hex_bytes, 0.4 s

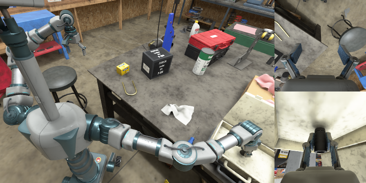R 618 707 280, 46 89 -6, 10 1 100, 30. L -367 506 810, 0 100 0, -99 0 15, 96. Base. Camera 1728, 4 72 69, 100 -6 0

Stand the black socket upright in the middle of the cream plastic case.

83D80485F800800800FFF800800800800800800000800800800
